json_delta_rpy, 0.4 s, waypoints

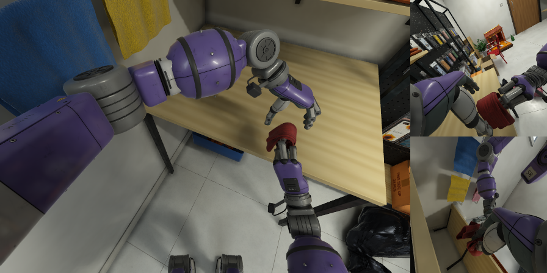R 399 -225 886, 98 -20 -1, 12 56 82, 1, tips 8 39 123, 23 50 126, 6 60 124, -10 43 56. L 429 -223 945, -8 -12 -99, 18 97 -13, 84, tips 15 3 125, 21 -96 126, 4 -96 126, -13 -97 121. Base. Head 0 58. Camera 141 0 1333, 53 0 -85, 0 -100 0

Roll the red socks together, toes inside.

{"right": {"position": {"x": 0.6, "y": -0.3, "z": 0.2}, "grip": 0.00, "thumb": {"thumb_x": 9.2, "thumb_y": 16.0, "thumb_z": -5.8}, "index": {"index_x": -2.7, "index_y": -10.2, "index_z": -3.6}, "middle": {"middle_x": -0.4, "middle_y": -5.4, "middle_z": -2.3}, "ring": {"ring_x": 0.0, "ring_y": 0.0, "ring_z": -0.1}}, "left": {"position": {"x": -5.0, "y": -5.0, "z": -25.0}, "rotation": {"roll": 0.7, "pitch": 0.3, "yaw": 1.7}, "thumb": {"thumb_x": 0.1, "thumb_y": -0.1, "thumb_z": 0.0}, "index": {"index_x": 0.0, "index_y": -0.2, "index_z": 0.0}, "middle": {"middle_x": 0.0, "middle_y": -0.2, "middle_z": 0.0}, "ring": {"ring_x": 0.1, "ring_y": -0.1, "ring_z": 0.0}}, "base": {"forward": -0.1, "left": 0.1, "turn_left": 0.0}}
